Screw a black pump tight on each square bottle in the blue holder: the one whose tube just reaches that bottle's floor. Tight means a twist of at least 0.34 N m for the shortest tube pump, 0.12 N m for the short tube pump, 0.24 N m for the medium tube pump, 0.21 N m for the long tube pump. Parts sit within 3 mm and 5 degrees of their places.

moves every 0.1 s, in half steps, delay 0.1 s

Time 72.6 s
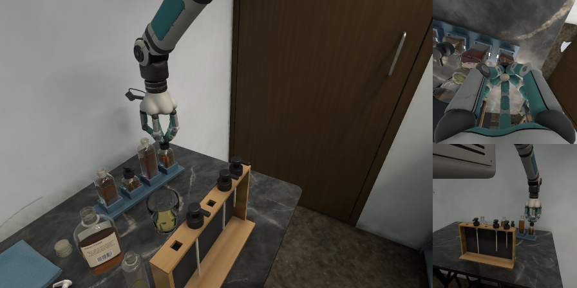C531 R460596415500600500597500525018t500484647i516495646m509514648r490515647l484494647e522478356

Rt500499500i501500500m499500500r500500501l499500500
Rm500501500r500501500
Rt500499500r499501500l499500500
Rt500499500i501499500m501501500l499500500
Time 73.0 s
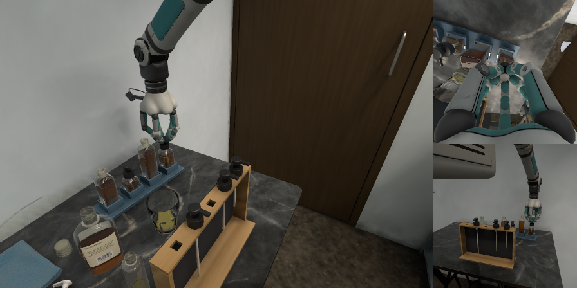C531 R460596415500600500597500525020t500483648i516495646m509515648r490516647l483494647e522478356

Rt500498500i502499500m501501500r498501500l498499500
Rt500494500i505498500m504504499r496504500l495498500
Rt500493499i507498500m505505499r495505500l494498500
Rt500495499i505498500m504504499l496499500
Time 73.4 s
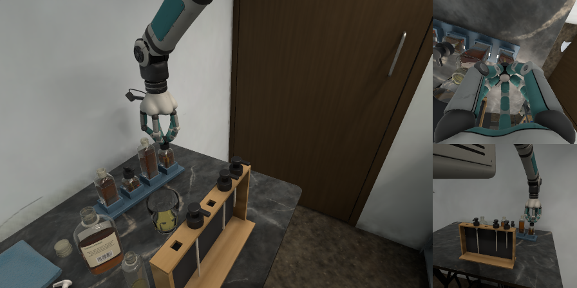C531 R460596415500600500597500525026t500479648i519494646m511517647r487518647l480493647e522478356

Ri502499501m502502500r498502500l498500500
Rr501500500
Rt500501500m500499500r501499500
hold
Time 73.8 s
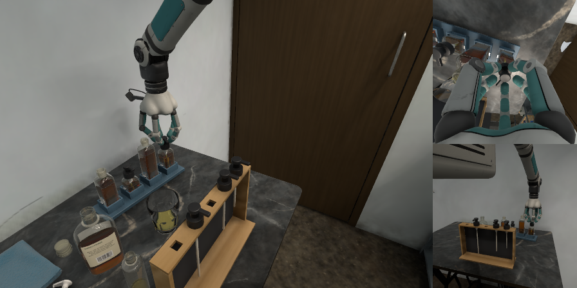C531 R460596415500600500597500525034t500476647i523492647m514520647r485521647l477492647e522478356

R504500498r501499500
R504506498
R502514500
R502520500
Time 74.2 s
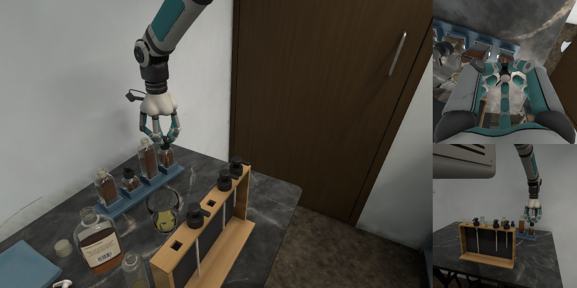C531 R460597415500600500597500525032t500477647i523492647m514519647r486520647l477492647e522480356

R502524500
R502526500
R502522498
R502514498
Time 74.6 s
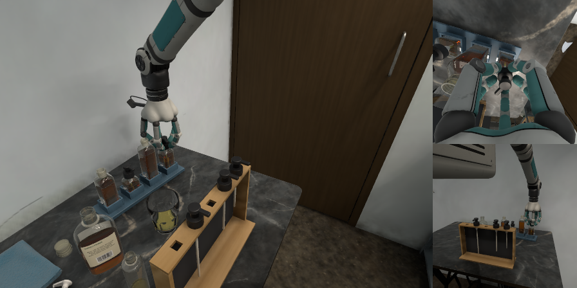C531 R460603415500600500597500525032t500477647i523492647m514519647r486520647l477492647e522486356

hold
hold
R504498500
R504504500
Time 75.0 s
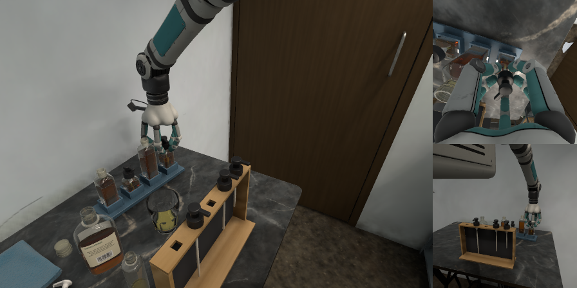C531 R460604415500600500597500525032t500477647i523492647m514519647r486520647l477492647e522486356

R504510500
R504514498
R504514498
R504516498
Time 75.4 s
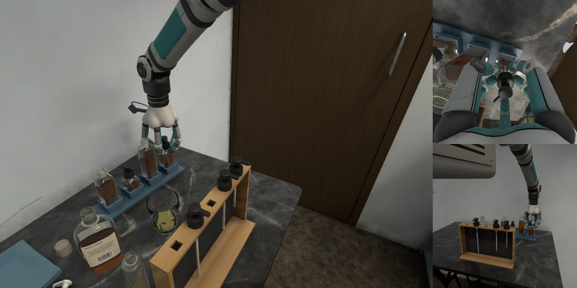C531 R460606415500600500597500525032t500477647i523492647m514519647r486520647l477493647e522488356

R506522498
R506528498
R508532496500500500500r499499500
R508536496i500500499
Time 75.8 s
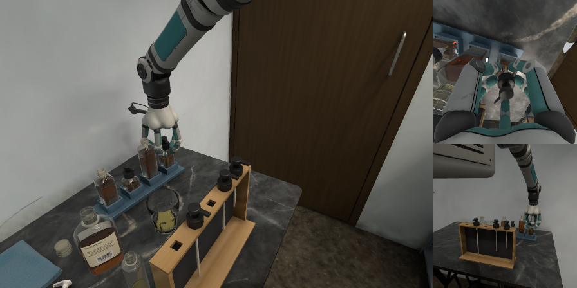C531 R460607415499600500597501525032t500477647i523492647m515519647r487520646l478493645e523491356

R508538498m498500499l499499503
R510540496
R510542496r500499500l499499504
Rm497499500l499498505
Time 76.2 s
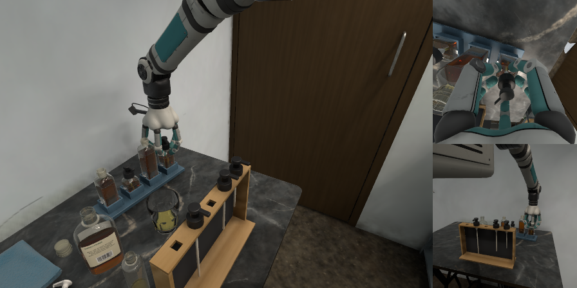C531 R460607415499600499597501525033t500477647i524493646m516520646r486520647l478494644e523491356

R510542498t500501499i498500499r501498499l497498503
Rt500506497i492502496m494494497r505493496l503500500
Ri492502497m495494497
Rt500505498
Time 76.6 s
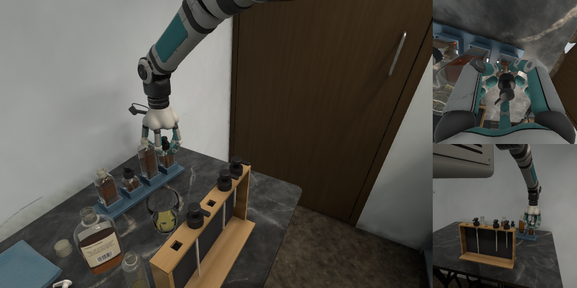C531 R460608415499600499597501525032t500478646i523492646m515520646r486519646l478493643e523492356

R508532498r505494497
R508524498
R506514500
R504504502i493503497l503501501
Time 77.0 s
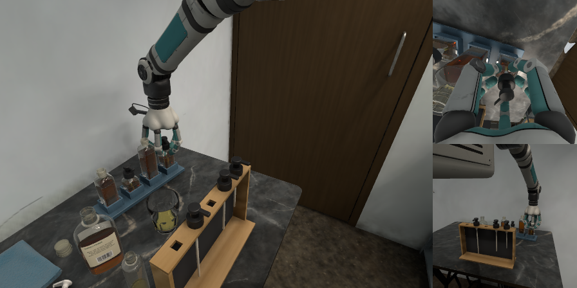C531 R460607415499600500597501525031t500478646i523492646m515520646r486519646l478493643e523491356

R504496502t500502499i495502498m496497499r504496498l502500501
R502488502t500498500i499501499m499499500r501500499l500500502
R502482502t500496501i502500500m500501501r500502500l498499502
R502478502t500496501i503500501m501502501r499503500
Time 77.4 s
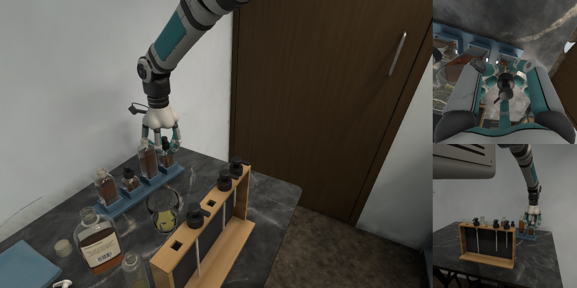C531 R460607415500600499597500525031t500478646i522492646m514519646r485519646l478493645e523489356

R504478500
R504474498
R502462498
R502454500
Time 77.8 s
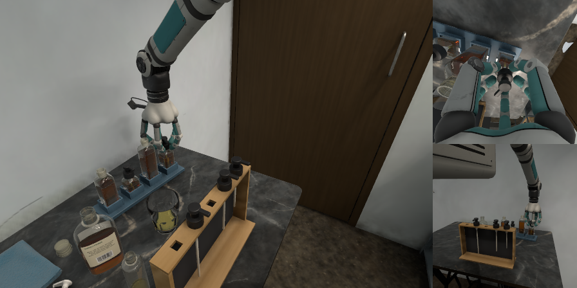C531 R460602415500600500597500525036t500474646i524492647m515521647r484521646l476492646e522484356

R502454500
R502454500t500501500i499500500m500499500r501499500l501500500
R502434498500496500500t500502499i496501499m498497499r502497499l503501499
R504408498500490500500t500508497i489504495m493490495r507491496l510503496
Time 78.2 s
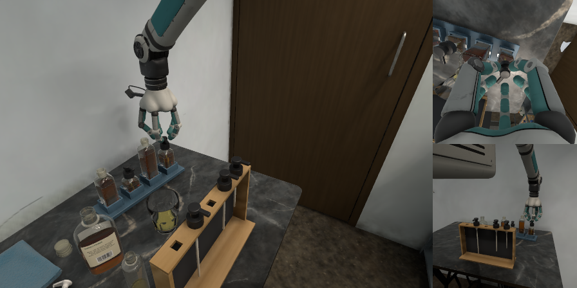C531 R460591415499600500597500525035t500475646i524492647m515520647r485521646l476492646e523472355

R513392489500478500500t500500501i499500500m499500500r500501500l499500500
R525396475500466500500t500498501i503499501m502502501r499502501l498499501
R542418454500454500500
R559444435498442498500
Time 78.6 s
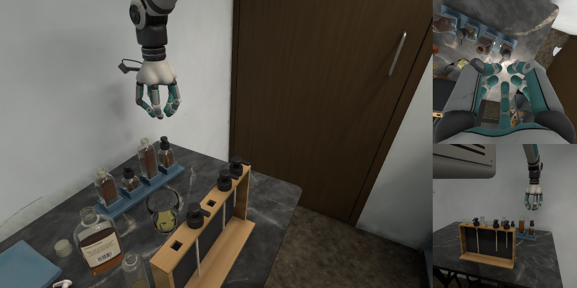C531 R463570412499600501590501544031t500476646i521493646m513518646r486519646l478493646e527449351

R572470420498428498500l499500501
R580490412500414498500
R584500408500408500500
R583502406500406500500
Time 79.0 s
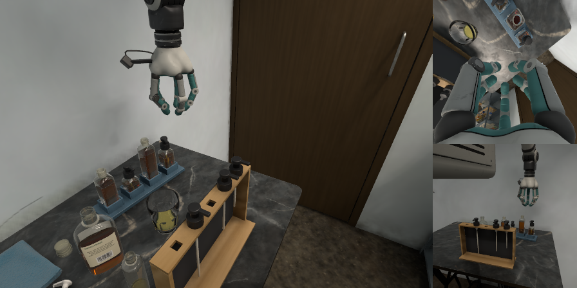C531 R476564397499600501559500581034t500475646i523493646m515519646r486520646l477492647e533434344

R583502406500408498500
R583502406500414498500
R584502408498426498500
R584502410498440498500
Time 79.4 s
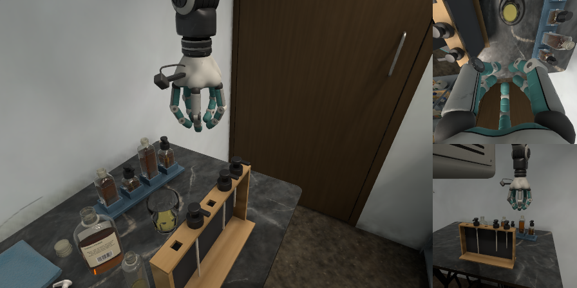C531 R496565374499600501489499599034t500475646i523492646m515519646r486520646l476492647e542418334

R574506420498458498500
R559510435500472500500
R538518458500484500500
R523522477
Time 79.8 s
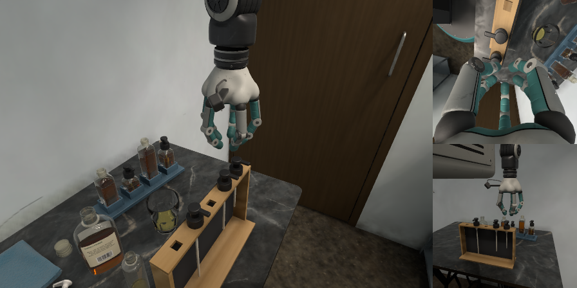C531 R509566359499600501462499593034t500475646i523492646m515519646r486520646l476492647e545413329

R512516491
R506506498
hold
hold
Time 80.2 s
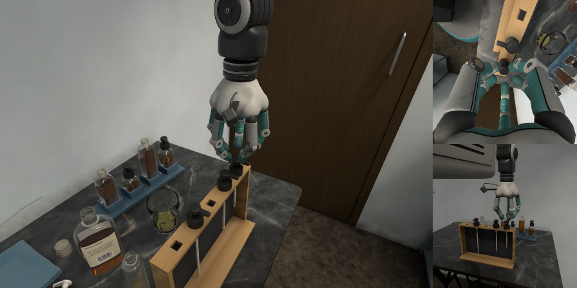C531 R511570356500600500460500592034t500475646i523492646m515519646r486520646l476492647e544414329

hold
R504512500
R504524500
R504526502
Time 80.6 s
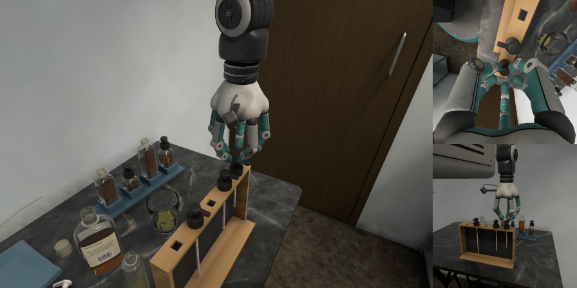C531 R512572356500600500460500592034t500475646i523492646m515519646r486520646l476492647e544415330

R504522502t500501500i499500500m499499500r500499500l502501500
R502512500t500505500i496501500m497497500r502497500l505502500
hold
Rt500505500i496501500m497497500r502497500l505502499
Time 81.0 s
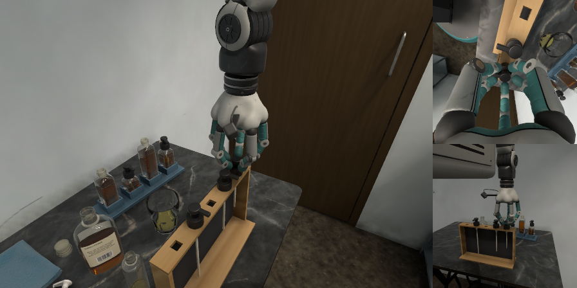C531 R512576356500600500460500592029t500478647i522493646m513518646r486519646l479493647e541418333

Rt500505500i496502500m497496500r502497500l506502499
Rt500505500i496502500r502497500l505501500
Rt500501500i496502500m497496500r502496500l500499500
Rt500499500i495501500m500500499r503496500
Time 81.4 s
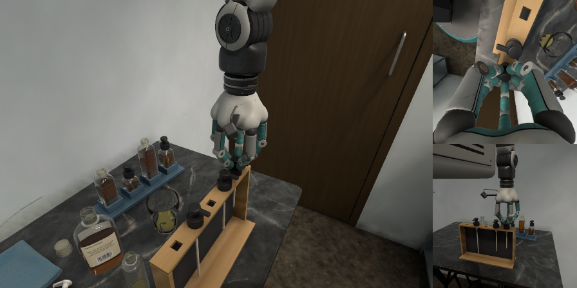C531 R512575356500600500460500592021t500482647i517495647m511515647r489516646l483495647e541418332

Ri499500500m500500499r503496500
Rt500510496i490503494m494491494r506493495l513504494
Rt500518491i480507486m487481487r512484487l523507487
Rt500517490i478508485m486481486r513483485l523507486
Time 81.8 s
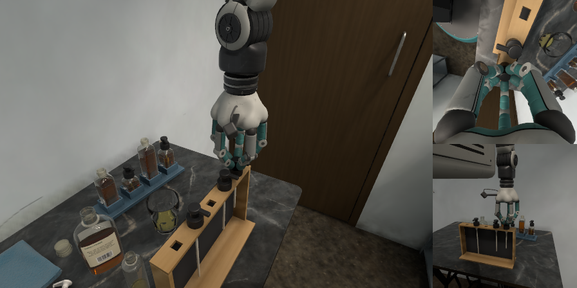C531 R512576356500600500460500592017t500484646i515494646m510513646r490513646l484496646e541418332

Rt500514492i480507487m488483488r512484487l520505488
Ri481508487m488483488
Rr512485488
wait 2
R504482500
R504460500500498500500
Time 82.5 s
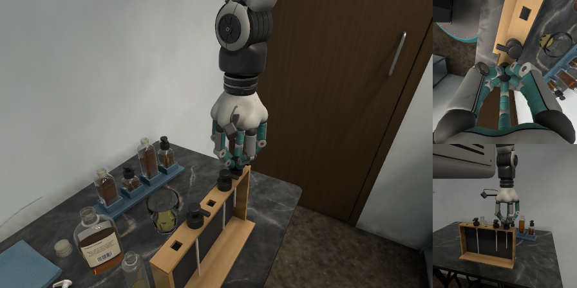C531 R512575356500600500460500592016t500484646i515494646m509513646r490513646l485496646e542417332

R504434500500492500500
R502414500500482500500
R502402500500464500500t500515491i480509486m487482486r513484487l522504487
R502400500500446500500t500517490i477510484m485480484r514482485l524505485
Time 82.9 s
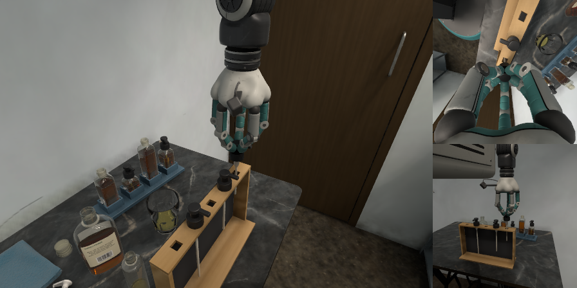C531 R512563356500600500454499589016t500484646i515494646m509513646r490513646l485496646e549410326

R496402502500424500500t500519488i475511481m483477481r516480482l527506482
R484408505500406498500t500520487i474511480m483476480r517479481l528506480
R453430512500394498500
R419458518500386500500l528506481
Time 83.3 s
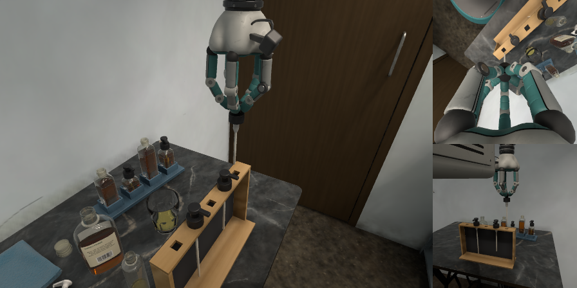C531 R510542356499600501415499553015t500485646i515495646m509513645r490512645l485496646e562401315

R393482523500384500500
R381494526500384500500
R379500526500384500500
R379500526500384500500
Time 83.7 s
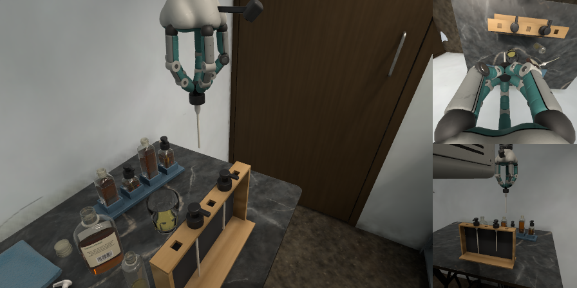C531 R485536362500600500408500460015t500485646i515495646m509513645r490512645l485496646e548408320

R379498526500384502500
R381496526500384502500
R381498526500386502500i475512481r517480482
R381498526500392502500
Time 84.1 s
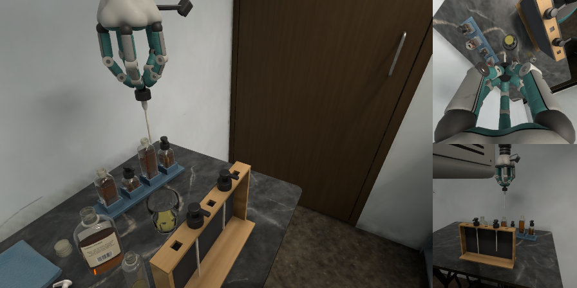C531 R462536367501600500461500408015t500485646i515495646m509513645r490512645l485496646e536417324

R385500524500408504500
R393502523500424504500
R415524520502442502500
R441550515502460502500
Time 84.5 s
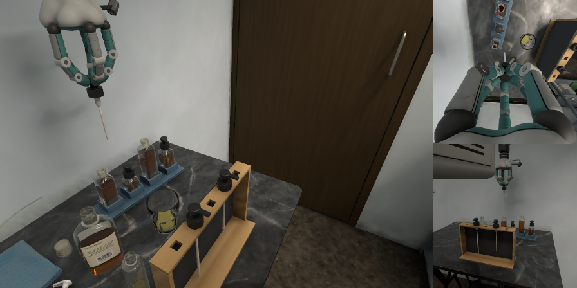C531 R437537372501600499529499404015t500485646i515495646m509513645r491513645l485496646e521435329

R468554508500478502500
R490542504500492504500
R502524502t500518489i476512483m484477481r516482484l526505482
R506508502500500502500t500514492i483510488m488482487r512487489l520503488
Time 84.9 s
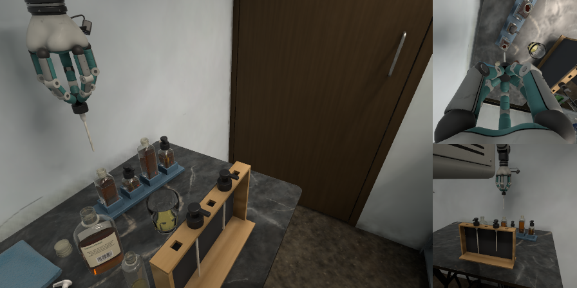C531 R428548374500600500548500412015t500485646i515495646m509513645r491513645l485496646e514449331

hold
hold
hold
hold
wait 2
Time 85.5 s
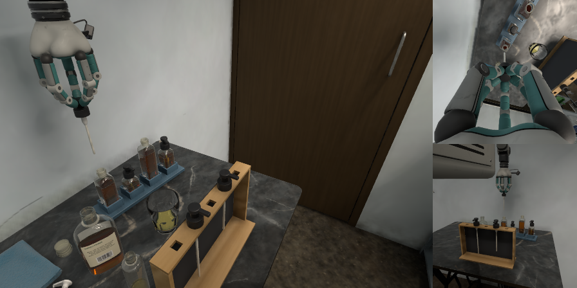C531 R428549374500600500548500412016t500485646i515495646m509513646r490513646l485496646e514449331

hold
R504508502
R506520502t501514492m487481486
R506540502
R504554502
R504562502
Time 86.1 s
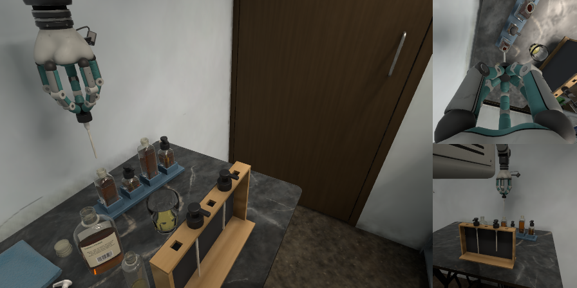C531 R428555374500600500548500412016t500485646i515495646m509513646r490513646l485496646e512453332

R504560500
R502560500
R502560500t501514492r513488490
R502546500
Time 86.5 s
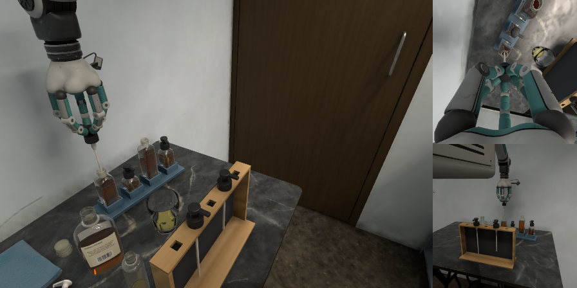C531 R428569374500600500548500412016t500485646i515495646m509513646r490513646l485496646e510462333

R502528500
R502512500
hold
hold
